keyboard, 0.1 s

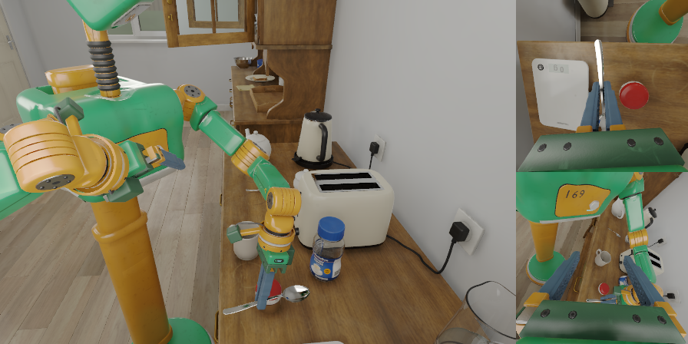R -172 256 434, 11 57 81, 88 -43 18, 80. L 9 540 408, -17 97 -19, -23 15 96, 7. Camera 1419, 0 49 87, 100 -1 0

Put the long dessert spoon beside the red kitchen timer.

L> f13 s2 x7
